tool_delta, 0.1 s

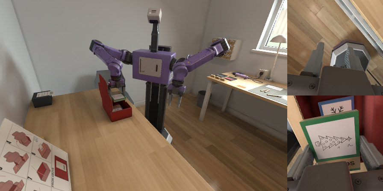R -173 456 883, 0 100 1, -87 0 -50, 89. L 200 433 741, -7 98 -16, -91 1 42, 44. Base. Camera 579, 2 45 89, 100 -3 0

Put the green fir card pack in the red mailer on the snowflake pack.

R513499500500501500498 L500500499 B500500500
